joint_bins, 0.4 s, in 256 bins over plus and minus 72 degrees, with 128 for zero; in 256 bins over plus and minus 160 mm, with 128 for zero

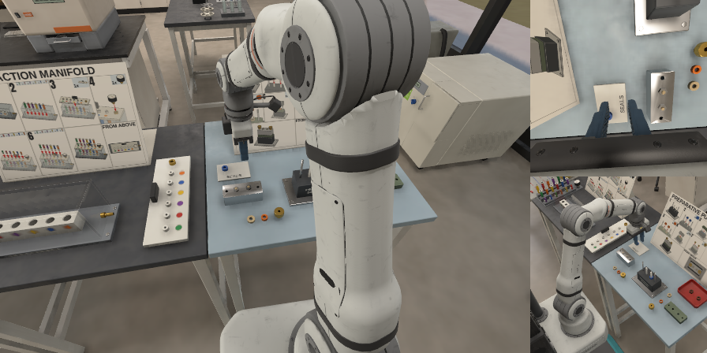R joints -15 17 105 -1 58 -76, 532 126 946, 0 -1 -100, -100 -4 0, 28. Torso joints 393. Camera 2 139 1423, 67 -9 -74, -14 -99 0

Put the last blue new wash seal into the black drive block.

119 140 119 128 125 137 64 128
